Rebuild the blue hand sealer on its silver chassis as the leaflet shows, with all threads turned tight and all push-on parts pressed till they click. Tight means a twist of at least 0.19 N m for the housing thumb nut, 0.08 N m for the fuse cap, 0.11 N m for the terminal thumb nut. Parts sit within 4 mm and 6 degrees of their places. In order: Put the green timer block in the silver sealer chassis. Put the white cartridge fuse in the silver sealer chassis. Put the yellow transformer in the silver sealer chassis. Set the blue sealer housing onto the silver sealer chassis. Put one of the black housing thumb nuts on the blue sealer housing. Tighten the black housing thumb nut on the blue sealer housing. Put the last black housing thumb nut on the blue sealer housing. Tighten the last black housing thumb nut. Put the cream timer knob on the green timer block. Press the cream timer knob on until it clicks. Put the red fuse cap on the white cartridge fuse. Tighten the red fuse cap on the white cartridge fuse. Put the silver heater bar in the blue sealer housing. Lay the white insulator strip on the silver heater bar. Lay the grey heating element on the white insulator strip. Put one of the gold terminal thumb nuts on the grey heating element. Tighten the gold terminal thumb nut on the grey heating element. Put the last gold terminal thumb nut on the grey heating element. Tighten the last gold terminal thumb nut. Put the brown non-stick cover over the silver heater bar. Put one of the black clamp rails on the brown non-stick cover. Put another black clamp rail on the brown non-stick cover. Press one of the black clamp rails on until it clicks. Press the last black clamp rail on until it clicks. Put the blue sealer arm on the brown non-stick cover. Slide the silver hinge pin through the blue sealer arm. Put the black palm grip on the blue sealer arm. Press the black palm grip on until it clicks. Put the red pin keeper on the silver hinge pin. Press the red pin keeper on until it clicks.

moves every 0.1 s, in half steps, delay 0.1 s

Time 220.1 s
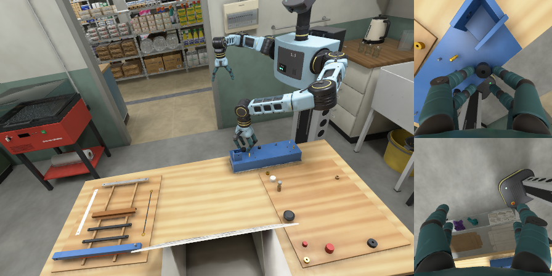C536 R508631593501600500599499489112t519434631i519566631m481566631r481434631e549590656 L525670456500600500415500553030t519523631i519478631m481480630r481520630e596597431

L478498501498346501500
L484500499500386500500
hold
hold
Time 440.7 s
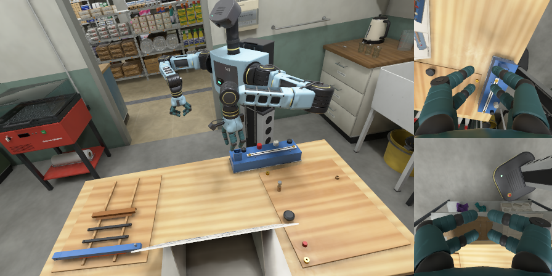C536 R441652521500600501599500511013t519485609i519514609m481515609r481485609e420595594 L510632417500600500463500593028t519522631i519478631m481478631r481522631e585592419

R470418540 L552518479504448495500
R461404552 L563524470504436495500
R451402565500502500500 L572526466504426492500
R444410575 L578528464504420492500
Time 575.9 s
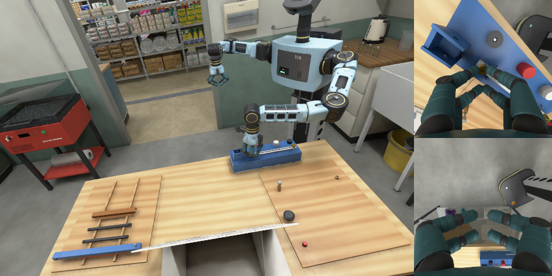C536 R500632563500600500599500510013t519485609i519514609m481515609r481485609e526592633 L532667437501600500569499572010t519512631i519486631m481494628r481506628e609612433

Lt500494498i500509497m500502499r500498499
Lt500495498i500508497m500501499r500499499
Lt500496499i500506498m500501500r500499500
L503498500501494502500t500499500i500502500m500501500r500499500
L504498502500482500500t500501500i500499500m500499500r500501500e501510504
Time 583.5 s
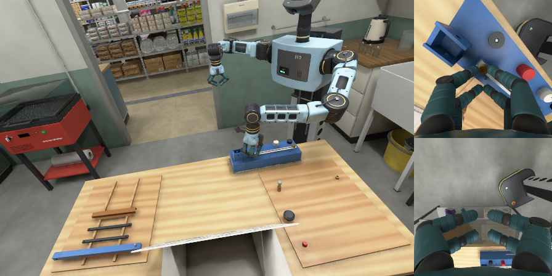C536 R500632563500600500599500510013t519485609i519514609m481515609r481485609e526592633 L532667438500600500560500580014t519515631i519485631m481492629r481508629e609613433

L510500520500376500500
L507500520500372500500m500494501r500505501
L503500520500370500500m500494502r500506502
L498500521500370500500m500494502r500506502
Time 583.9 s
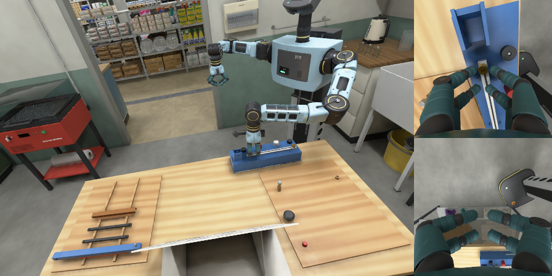C536 R500632563500600500599500510013t519485609i519514609m481515609r481485609e526592633 L533667441500600500499500600021t519518631i519482631m481487629r481513629e610615433

L496498518500376500500
L498498514500408500500m500497501r500503501
L500498507500446500500
hold
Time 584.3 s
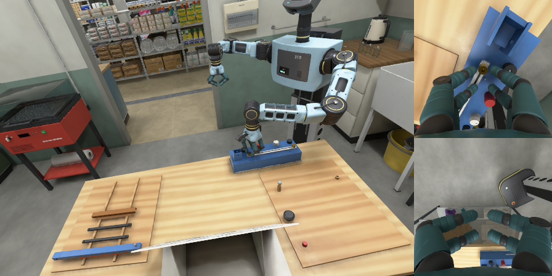C536 R500632563500600500599500510013t519485609i519514609m481515609r481485609e526592633 L533667443500600500442500582021t519518631i519482631m481483631r481518631e609617434

hold
hold
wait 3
L502500499503500498500
L502500499505500494500
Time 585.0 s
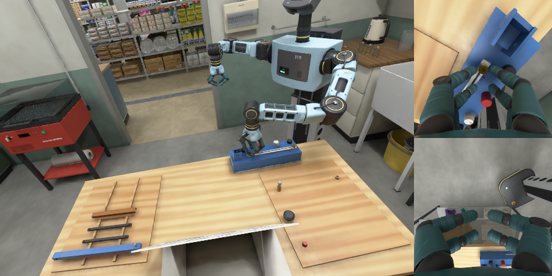C536 R500632563500600500599500510013t519485609i519514609m481515609r481485609e526592633 L532667444500600500438500578021t519518631i519482631m481482631r481518631e609617434

L499500498510500487500
L499500498514500482500
L499500498514498482500
L500498500512498486500
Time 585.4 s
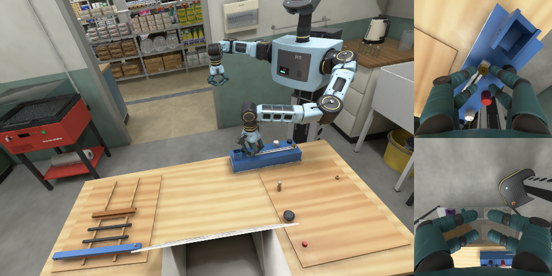C536 R500632563500600500599500510013t519485609i519514609m481515609r481485609e526592633 L532667443507600506438500578021t519518631i519482631m481482631r481518631e606616436

hold
hold
hold
hold
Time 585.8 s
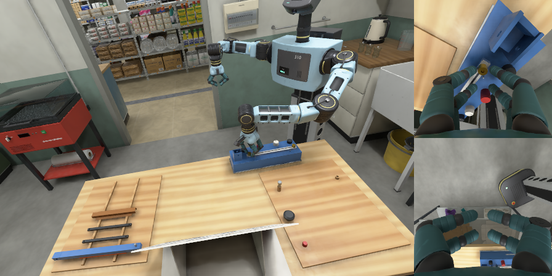C536 R500632563500600500599500510013t519485609i519514609m481515609r481485609e526592633 L532667443512599510437500578021t519518631i519482631m481482631r481518631e603615438

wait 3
L503500498
hold
hold
L502500499
hold
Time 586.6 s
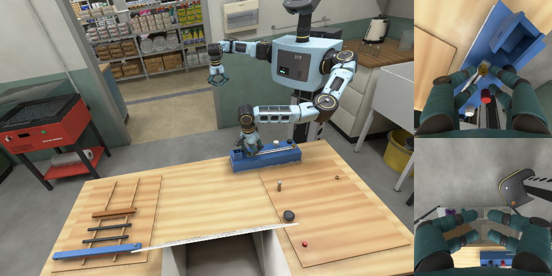C536 R500632563500600500599500510013t519485609i519514609m481515609r481485609e526592633 L532667443512599510437500578021t519518631i519482631m481482631r481518631e603615438

hold
hold
L504498502
hold
L506498501
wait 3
Lt500494500i500505500m500505500r500495500
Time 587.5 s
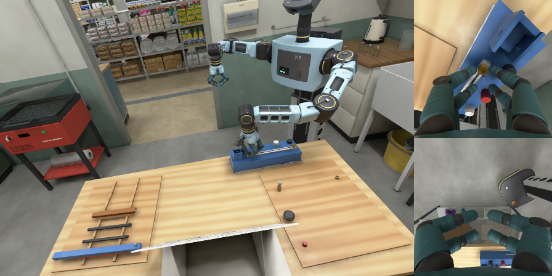C536 R500632563500600500599500510013t519485609i519514609m481515609r481485609e526592633 L532667443512599510437500578021t519518631i519482631m481482631r481518631e603615438

hold
Lt500494500i500505500m500505500r500495500
Lt499500500i500505500m500505500r500495500
Li500500499m500505500r500495500
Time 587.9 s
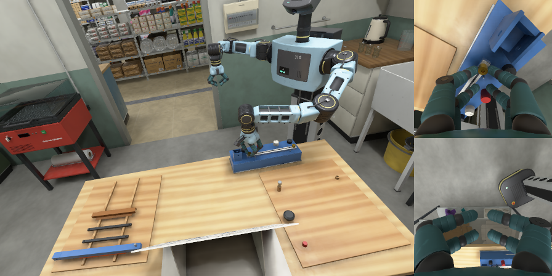C536 R500632563500600500599500510013t519485609i519514609m481515609r481485609e526592633 L532667443512599510437500578013t519514632i519485632m481487631r481513631e603615438

Li500500499m500505500r500495500
Lt500499499m500505500r500495500
Lm500505500r500495500
Lt500494498i500507498m500506497r500494497
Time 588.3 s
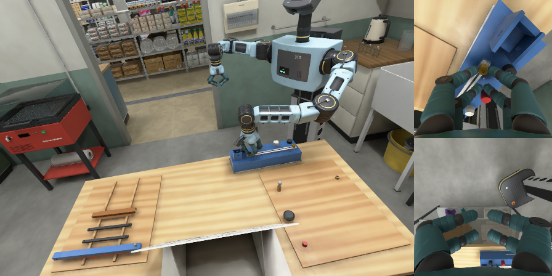C536 R500632563500600500599500510013t519485609i519514609m481515609r481485609e526592633 L532667443512599510437500578015t518515631i519485631m481492631r481508631e603615438

Lt500485494i500520491m500518489r500482489
Lt500478489i500531482m500529480r500471480
Lt500476487i500533479m500531477r500470478
L503498498500504500500m500530478
L502498496500520500500
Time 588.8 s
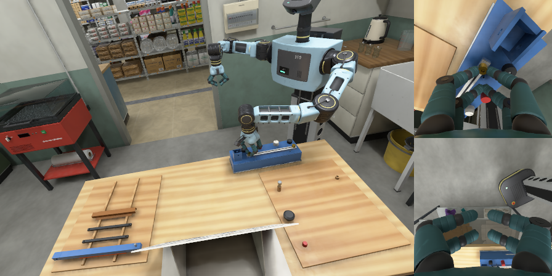C536 R500632563500600500599500510013t519485609i519514609m481515609r481485609e526592633 L532667444512599510437500578009t518512630i519487630m481495630r481505630e603616438

L504496492500538500500i500532480
L506496491500554500500t501478489
L504496489500562500500
L504498489500564500500
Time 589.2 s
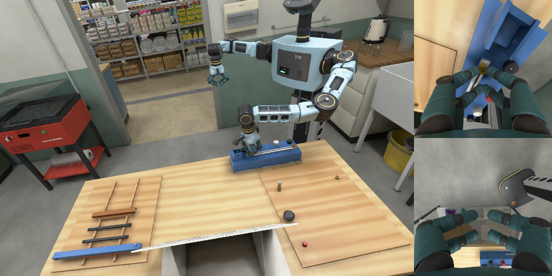C536 R500632563500600500599500510013t519485609i519514609m481515609r481485609e526592633 L533667443514599508453500588008t519512630i519487630m481495630r481505630e602615438

L503498490500562500500
L502498493498546501500
hold
hold
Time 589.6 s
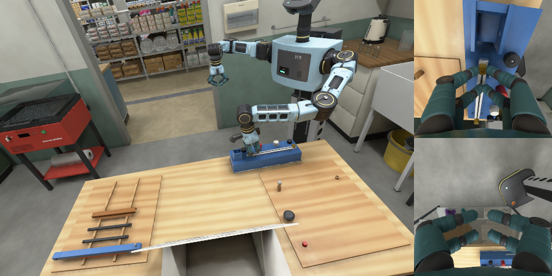C536 R500632563500600500599500510013t519485609i519514609m481515609r481485609e526592633 L533667442516599503481500598008t520511630i519487630m481495630r481505630e601613438

hold
L502498499500502500500
hold
hold
L504498495500526500500
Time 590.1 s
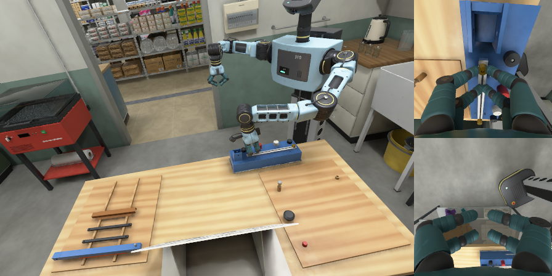C536 R500632563500600500599500510013t519485609i519514609m481515609r481485609e526592633 L533667441516599502484500599008t520511630i519487630m481495630r481505630e601613438

L504498492500550500500e498500501
L502498489501570502500
L502498489501574502500
L501498492500556500500t498481490i501530482m500527481r500473481
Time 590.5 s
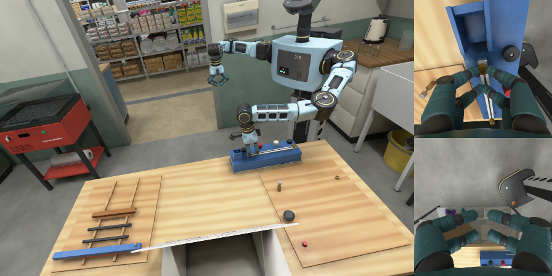C536 R500632563500600500599500510013t519485609i519514609m481515609r481485609e526592633 L533667440516599499509500600008t520511630i519487630m481495630r481505630e601613438

L501498494500534500500t498479489i501533480m500530479r500471479
Li502533480
Li502533479m500530478
Li502533479
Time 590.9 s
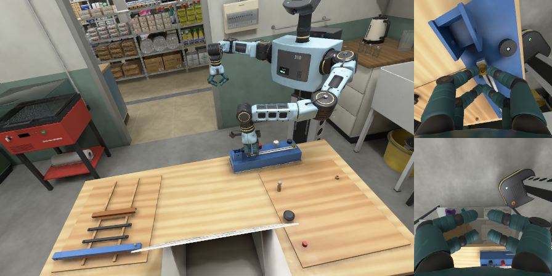C536 R500632563500600500599500510013t519485609i519514609m481515609r481485609e526592633 L533667439515599496528500596008t519512630i519487630m481495630r481505630e601612438

Li502533479
L503498500500504500500i502533479
L503498498500518500500i502533479
L502498496500532500500i502533479
L502498496501532502500i502533479
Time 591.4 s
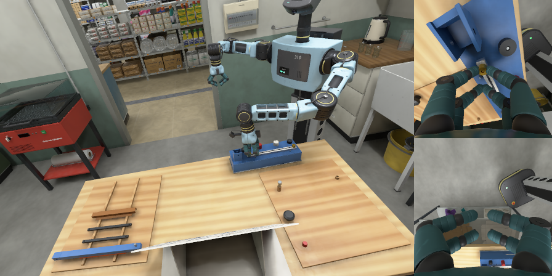C536 R500632563500600500599500510013t519485609i519514609m481515609r481485609e526592633 L533667439515599495532500595008t519512630i519487630m481495630r481505630e601612438

Li502533479
Li502533479
Li502533479
Li502533479
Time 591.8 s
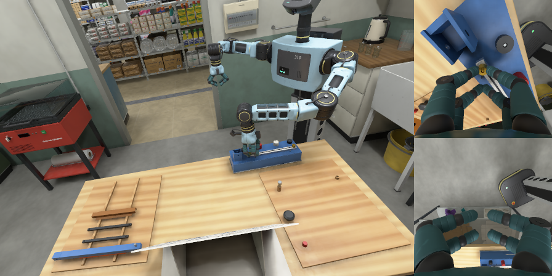C536 R500632563500600500599500510013t519485609i519514609m481515609r481485609e526592633 L533667439514599494542500591008t519512630i519487630m481495630r481505630e602612437

Li502533479
Li503533479
Li503533479
Li503533479
L503496500i503533479
Li503533479
Li503533479
Li503533478
Li503533478
Li503533478
Li503533478
L503496500498498501500t499489495i502518491m500516491r500484491
L504496502500494500500t500499500i500499500m500501500r500501500
L505496504500470500500t500502500i500498500m500498500r500502500
L506498508500434500500t500504500i500496500m500496500r500504500
L505498514500400500500t500506500i500495500m500490500r500509500
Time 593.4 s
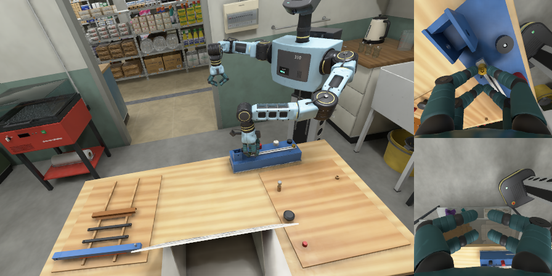C536 R500632563500600500599500510013t519485609i519514609m481515609r481485609e526592633 L533667439515599494538500592013t519513630i519485631m481494630r481507630e602612437

L503500518500380500500t499506500i500495500m500490500r500509500
L500500517500372500500t499502501i500499501m500492501r500508501
L498500517500370500500m500495501
L498500514500390500500i500501500
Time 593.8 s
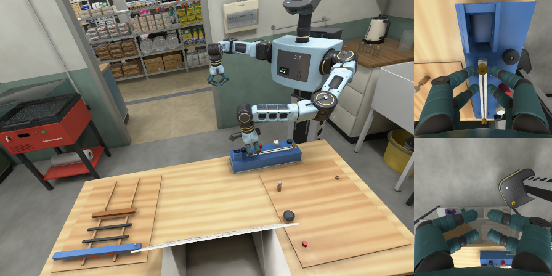C536 R500632563500600500599500510013t519485609i519514609m481515609r481485609e526592633 L533667442516599503482500598023t519519631i519480631m481484630r481516630e601613438

L502500509500426500500
Lr500501500
L503498500
hold
